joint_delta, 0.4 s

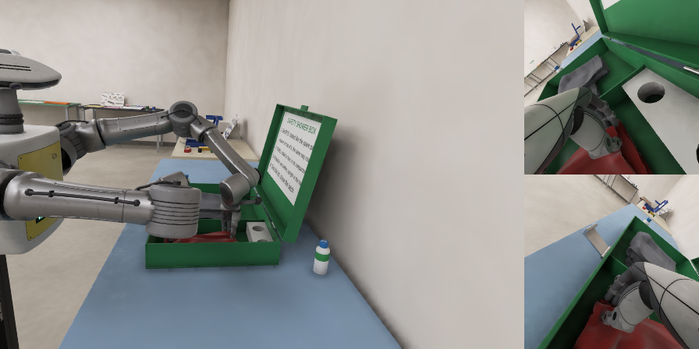R joints 85 27 -87 120 67 -50 27, 436 149 37, 0 -11 -99, 0 99 -11, 19, tips 15 31 134, 25 67 135, 6 67 135, -11 68 132. L joints 104 34 -119 74 -80 84 -36, 650 168 37, 0 -5 -100, 0 -100 5, 20, tips 15 -30 134, 25 -66 135, 7 -67 135, -11 -67 132. Torso joints 626. Base. Camera 529 -875 557, 19 94 -26, 98 -18 8

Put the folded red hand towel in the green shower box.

R492500506501485509504514t499491500i500505500m500505500r500505500 L512496482499508499497506t500501500i500494501m500496501r500495500 T499 B500500500
